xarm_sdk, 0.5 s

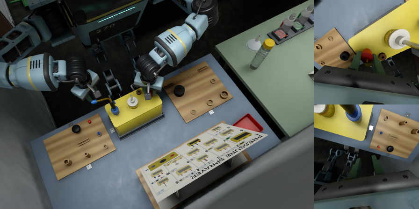R 375 -244 241, 0 1 -100, 48 -88 -1, 32. L 472 -16 215, 0 0 -100, -69 -72 0, 31. Base. Camera 895 -215 1141, -35 20 -92, 49 87 0
right.set_servo_cartesian([374.6, -244.0, 241.4, -179.3, -0.1, 28.8])
right.set_gripper_position(246)
left.set_servo_cartesian([471.6, -16.2, 214.6, 180.0, 0.3, -44.0])
left.set_gripper_position(239)
base.move(0.0, 0.0, 0.0)

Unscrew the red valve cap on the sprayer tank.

right.set_servo_cartesian([375.4, -244.8, 240.7, -179.2, -0.1, 28.8])
left.set_servo_cartesian([472.3, -19.2, 213.8, 179.9, 0.1, 21.8])
left.set_gripper_position(178)
